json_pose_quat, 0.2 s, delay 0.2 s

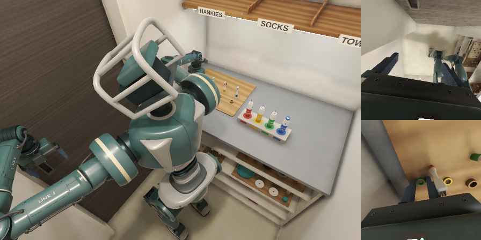R 414 -572 23, 1 0 -100, -99 -11 -1, 28. L 311 402 251, 0 0 -100, 0 -100 0, 110. Base. Camera -375 241 943, 51 -40 -76, -69 -72 -9
{"right": {"position": [0.414, -0.572, 0.023], "rotation": [0.001, -0.744, 0.668, -0.003], "gripper": 0.028}, "left": {"position": [0.311, 0.402, 0.251], "rotation": [0.000, 1.000, 0.001, 0.001], "gripper": 0.110}, "base": [0.000, 0.000, 0.000]}

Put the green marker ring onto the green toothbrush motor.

{"right": {"position": [0.412, -0.571, 0.027], "gripper": 0.011}}
